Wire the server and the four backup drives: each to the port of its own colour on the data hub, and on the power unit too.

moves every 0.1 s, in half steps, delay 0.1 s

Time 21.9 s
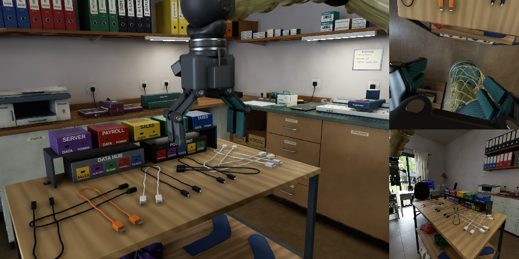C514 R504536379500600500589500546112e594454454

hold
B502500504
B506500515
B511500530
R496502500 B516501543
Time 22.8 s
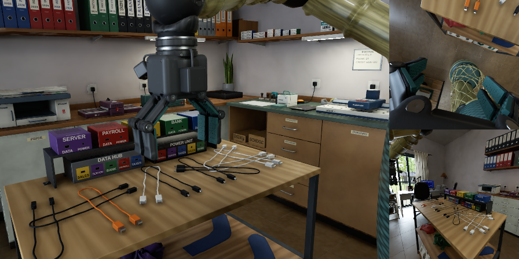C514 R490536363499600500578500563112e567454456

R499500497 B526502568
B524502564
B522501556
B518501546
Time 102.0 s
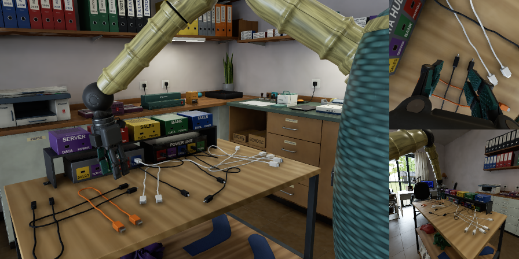C514 R434582468509599510574500432058e523450448

hold
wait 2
R501498503
hold
R500500500
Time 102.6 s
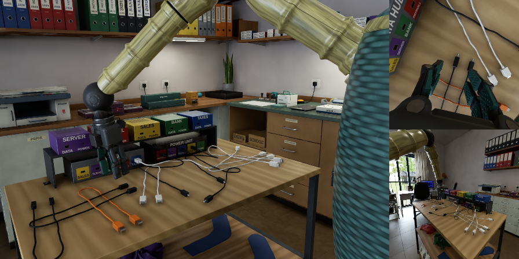C514 R434582469509599510574500433058e523450449

hold
hold
hold
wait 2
R502522501500500500469
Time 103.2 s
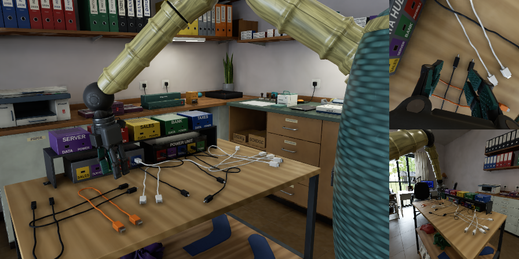C514 R434582469509599510574500433058e523450449

R503542499
R503548499
R500540500
R500534500e490520510
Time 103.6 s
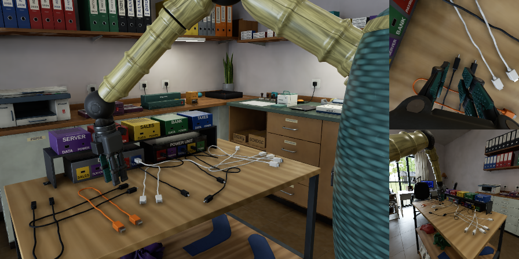C514 R435589469509599509574500433026e520454449

R500530500e493518512
R502518501e495510504
Re500502500
R501500498
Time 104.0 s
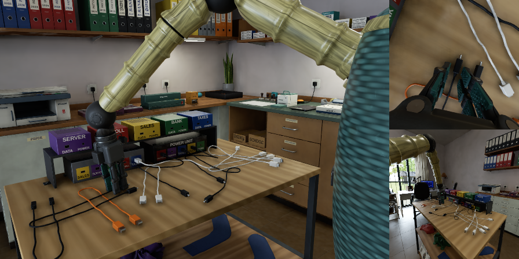C514 R435595469509599509574500433027e518458450

R500500500500500500473
R500500500
hold
hold
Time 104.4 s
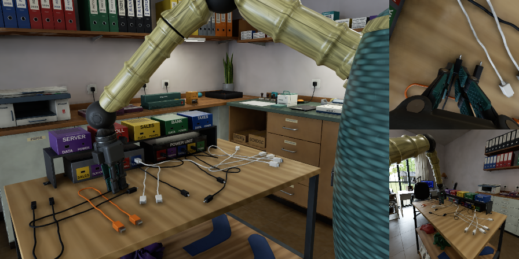C514 R435595469509599509574500433012e518458450

hold
hold
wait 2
R507486508500494500500
R517474519500486500500
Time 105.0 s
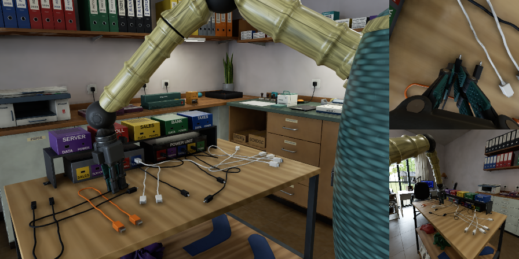C514 R435595469509599509574500433012e518458450

R537472537500474500500
R553478553500460500500
R560470565500452500500
R565458568501450498500e577460568
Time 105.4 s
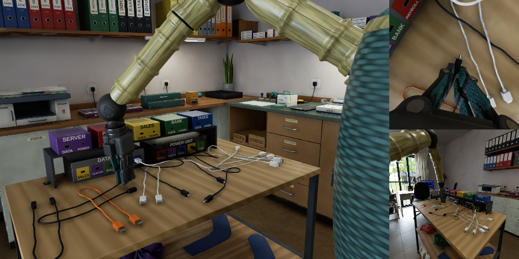C514 R442590476506599511586500449012e526451457

R568460570501448498500
R571470574500446500500
R570480576500444500500
R572484577501442498500e592490577
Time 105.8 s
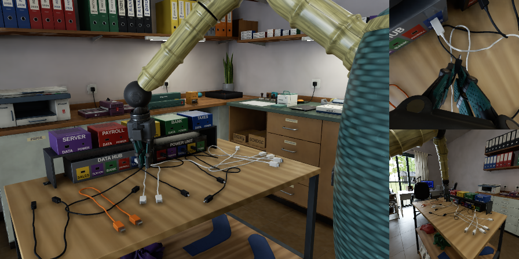C514 R457582492501599513599501487012e544444472

R573484578501442498500e597498580
R572484577500444500500e603502578
R570480571502446501500e608506574
R565480568503450499500e604512565
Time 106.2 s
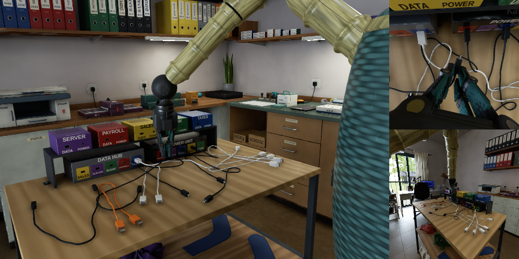C514 R473579510495599513595501531012e566442489

R545496562501462498500
R523520554500476500500
R503538543
R495544534
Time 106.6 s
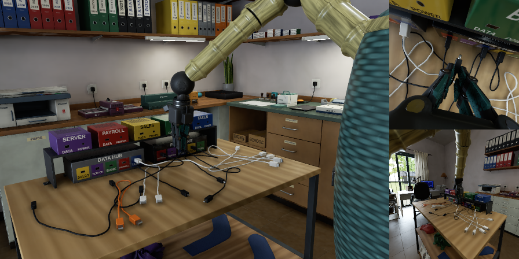C514 R484578524491599512582500557012e582447501

R494540527
R495534520e487528516
R498520512500498500500e494518510
Re498504503
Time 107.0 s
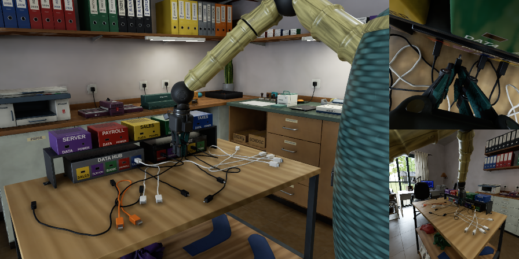C514 R483587530491599512582500558012e579454505

hold
hold
R499500497
hold
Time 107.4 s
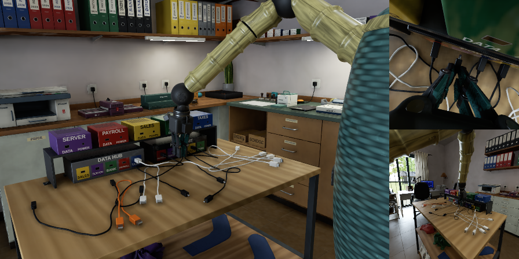C514 R483588531491599512581500559012e579455506

hold
R499500497
hold
hold
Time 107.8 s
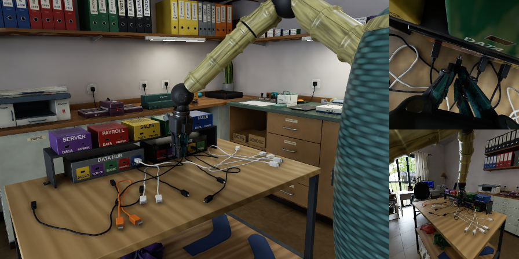C514 R483588531491599512581500559012e579455505

R498498499
hold
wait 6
R503498499
hold
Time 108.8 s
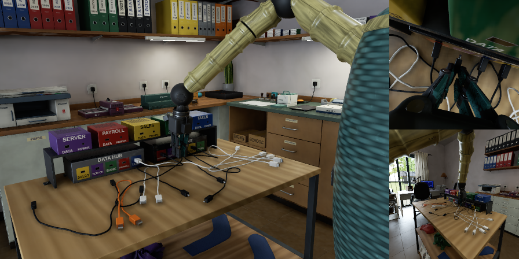C514 R482588531491599512581500559012e578455505

hold
hold
R497498505
R494496510
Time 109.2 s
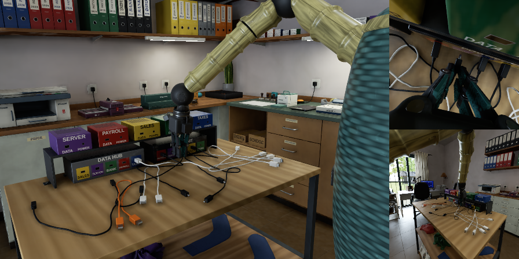C514 R483588531491599512581500559012e579454505

R494496510
R495498509
R493500508
R493500508
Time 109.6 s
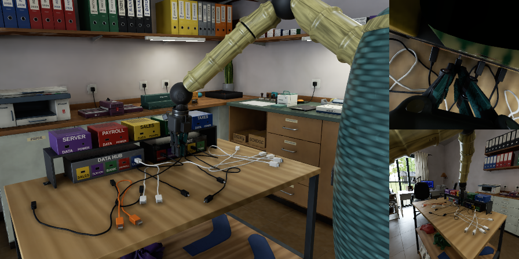C514 R482588533491599511581500559012e578455506

hold
hold
hold
R495498509
R490498513
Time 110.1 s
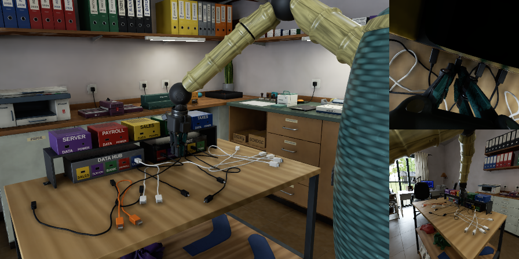C514 R481588533492599511581500559012e578456507

R488498516e498508503
R488498518
R491498516
hold
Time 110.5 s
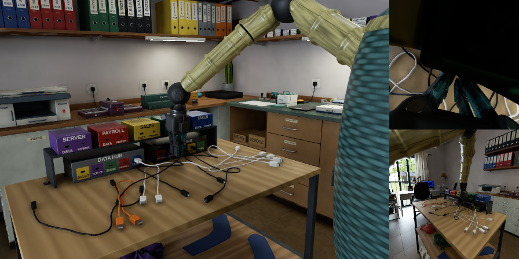C514 R480588535492599510581500559012e578458508

hold
R496498507
R501498503505500503520
hold
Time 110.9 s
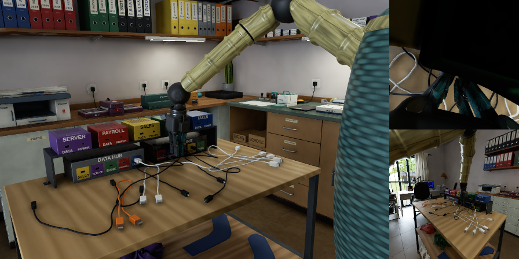C514 R480588535492599510581500559012e578458507

hold
hold
R500494496500500500500
R507478488
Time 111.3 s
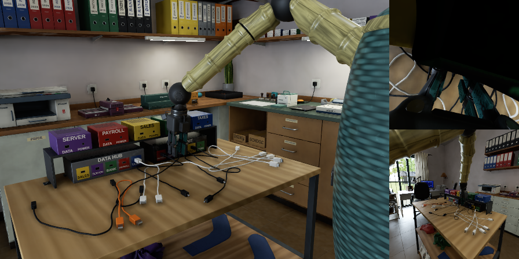C514 R480588535491599512581500559032e578457507

R512458475500496500500
R507452447500480500500e531470490
R496458425500462500526e528480495
R483478412498444499500e515496502
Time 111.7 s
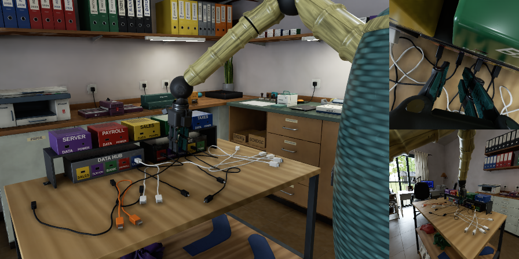C514 R482580529490599511577500564032e582452505

R470496406498430499500e500512509
R468506402499426497500e489522512
R465504403500426500500e484524512
R466504401498428499500e480526512
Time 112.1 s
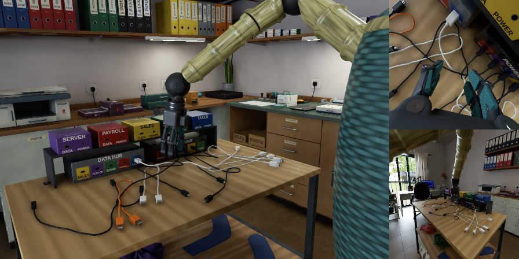C514 R476578508487599506537500593058e583453506

R468504402498428499500e474530510
R467504404498426499500e468530507
R467504404498426499500e464530503
R465504403498428499500e457530499
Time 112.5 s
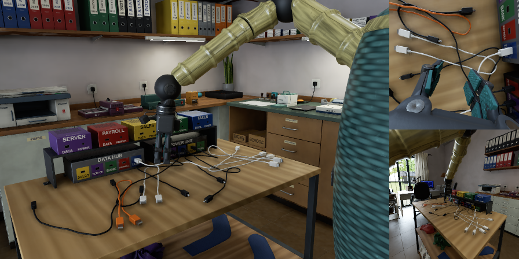C514 R469579487487599498482499598058e577458507

R466504401499428502500e452532496
R467504404499426502500e448532494
R469504405500426500500e444532489
R467504404498428499500e440532485
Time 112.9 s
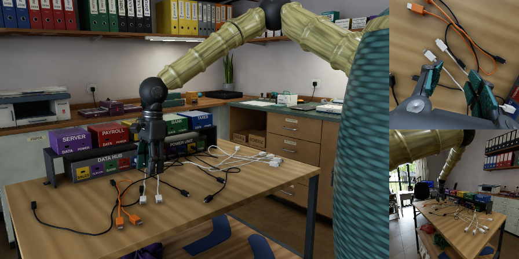C514 R461580465491599492432500573058e566465506

R468506402498428499500e437532478
R467504404500428500500e435530473
R469502405500428500500e434532470
R470504410499432502500e437530469
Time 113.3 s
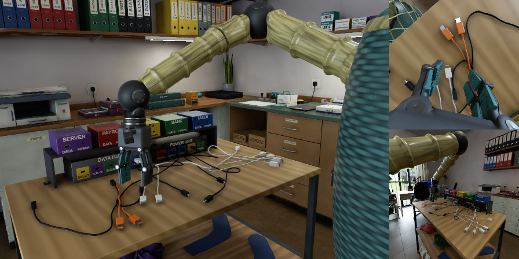C514 R454581444497599489403500526058e551471501

R471504420499440502500e442526468
R480502438500454500500e456520473
R487502458500468500500
R495500481499484502500
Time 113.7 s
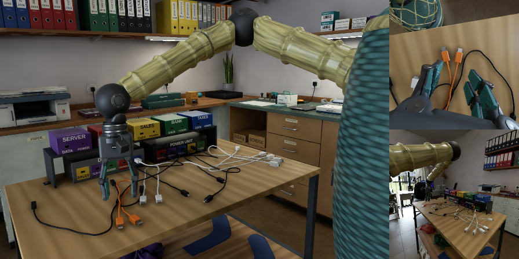C514 R448582426503599489402501480058e539477494

R498500495
hold
R500500500500500500500
hold
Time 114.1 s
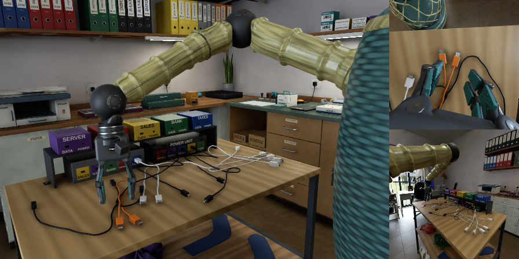C514 R447582424503599489404500473058e537478493

hold
hold
hold
R506510481500500500465
R512520463
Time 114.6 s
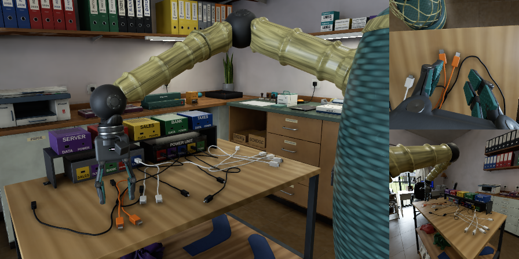C514 R447582424503599489404500473058e537478493

R512526454
R512526454
R513530461e480514487
R507532474
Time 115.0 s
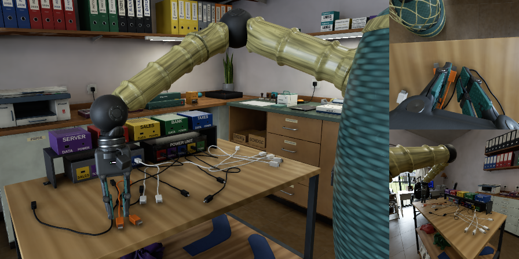C514 R450588414503599489404500473023e533478489

R502532488
R501530498
R497520517
R491508532
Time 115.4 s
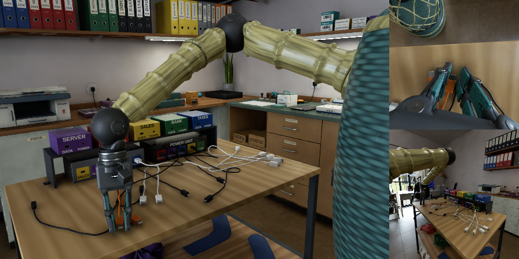C514 R451595412503599489404500473023e530481487

R489504540
R489504540
R489504540e511514518
R488504537e509516517
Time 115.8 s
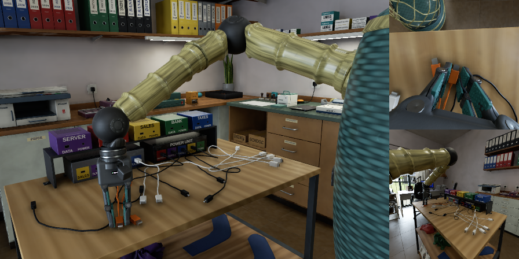C514 R448595420503599489404500473023e532483490

R494504524
hold
hold
R499504502501500498477
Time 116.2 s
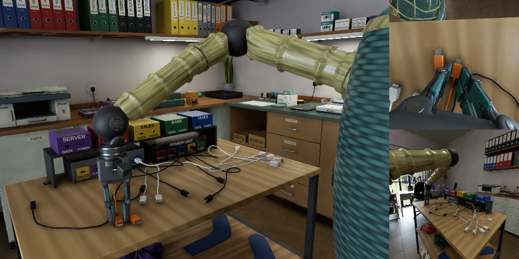C514 R447595423503599489404499473023e533484493

hold
hold
hold
R502504501
hold
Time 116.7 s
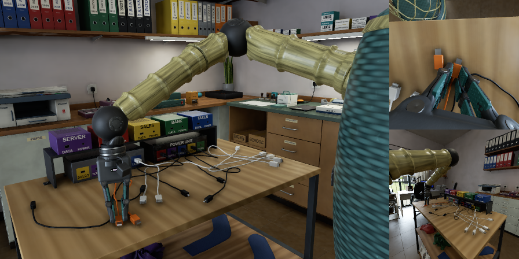C514 R447595424503599489404500473017e533485492

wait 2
R502480501
R502454501
R499428502500506500500e521464503
R495416509500514500500e527462506
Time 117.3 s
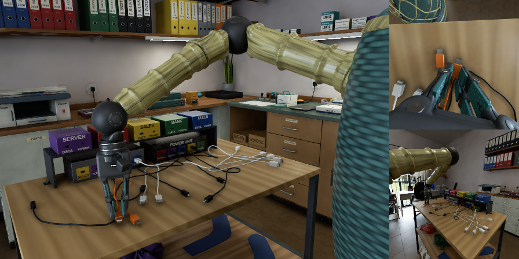C514 R447590424503599489404500473017e535482492

R488420525498536499500
R481432538498558499500
R477448545497572501500
R476462551497576501500e527464501
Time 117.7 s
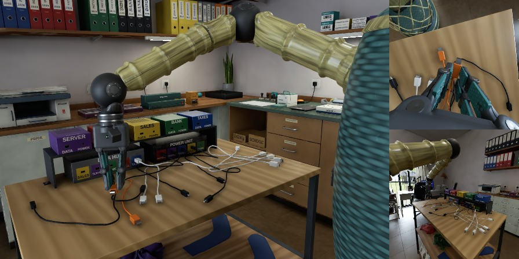C514 R445573429500599488400500500017e541472493

R476470551497576501500e523470499
R476476551497576501500e520466493
R474480550499578502500e515462485
R476484551501578503500e511460481
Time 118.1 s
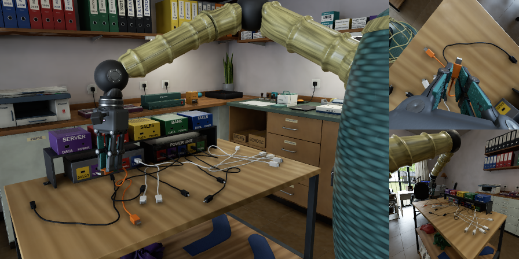C514 R440566440492599487417500555017e546464492

R476488551501576503500
R478492552499576502500
R478500552501578503500e493466467
R477504549501578503500
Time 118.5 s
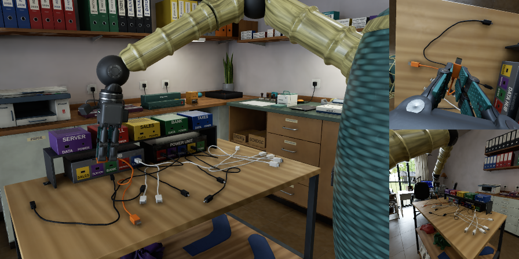C514 R434563452484599493462500593017e548456487

R476512551501578503500
R476516551503576504500
R478522552503576504500e466482446
R478524552503578504500e461492446
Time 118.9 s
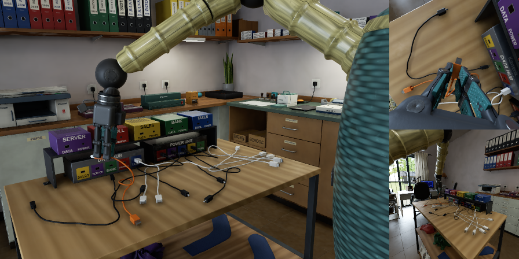C514 R429566463481598504521500598017e543449477

R477530554503576502500e454502447
R476536555503570502500
R476542551503554502500
R480550544502534501500
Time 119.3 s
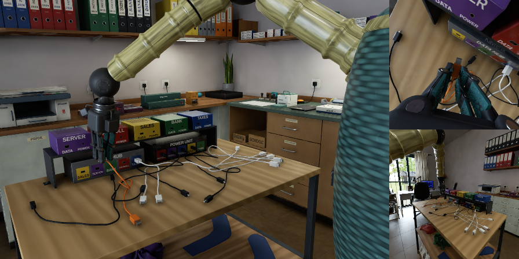C514 R424572476485598515571500571017e533450467

R485552535502516501500
R488550530
R489544524
R491538520500500500500
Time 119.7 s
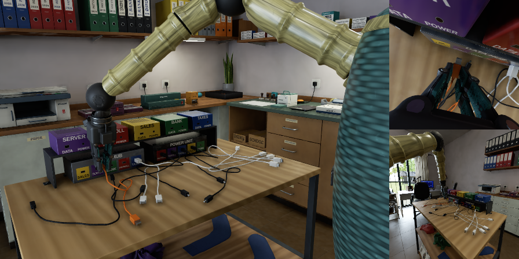C514 R420583484487598518581500558017e526458466

R495522513
hold
hold
hold
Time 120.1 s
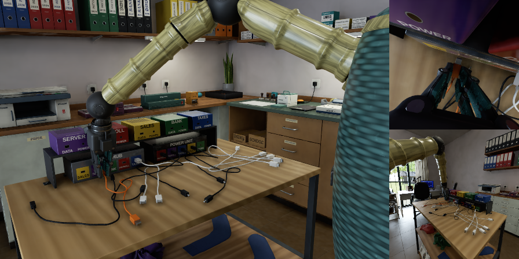C514 R419589487487598518581500558017e524463467

hold
hold
hold
hold
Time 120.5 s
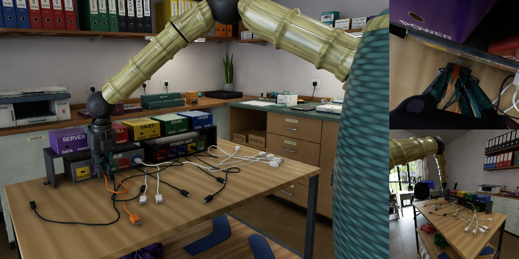C514 R419589487487598518581500558017e524463467

R495496502495500497500
R492492507490500494500e507528533
R491494511491500495500
R494500510
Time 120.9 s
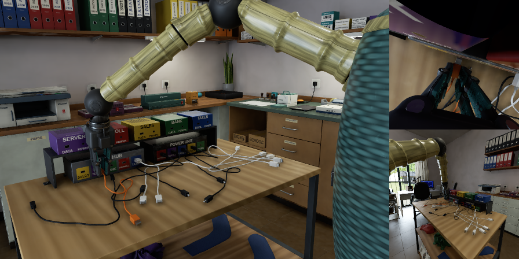C514 R418588488490599514581500558017e525466470

R493498505
R493498505
R494500506
hold
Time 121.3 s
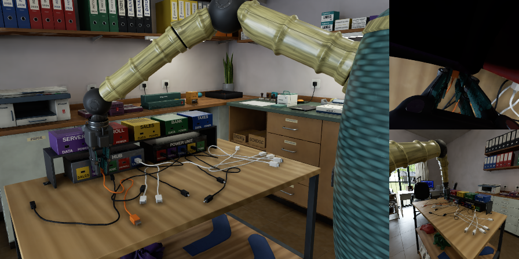C514 R417588489491599513581500558017e524468472

hold
hold
hold
R500500500500500500510
R501498498500500500507
